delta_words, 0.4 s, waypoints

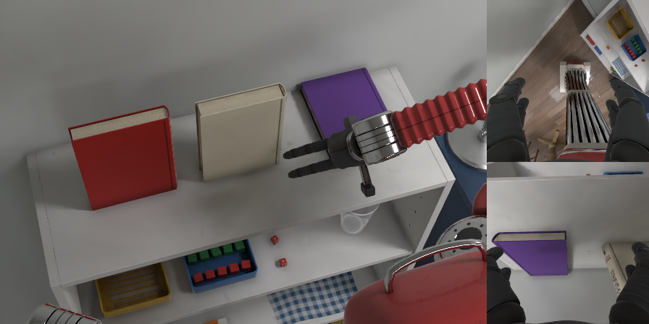R 198 1223 804, -15 88 45, -95 -1 -30, 126, tips 18 -97 130, 18 97 132, -18 97 132, -18 -98 131. L -187 1061 289, 0 100 0, 47 0 88, 126, tips 18 74 147, 18 -74 147, -18 -74 147, -18 74 147. Camera 1292, 1 84 54, 100 -1 0

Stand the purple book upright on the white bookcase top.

R right 44 up 8 away 60 tipnear 16 tipright 5t500500500i500501499m500501499r500500500 L right 0 tipaway 0
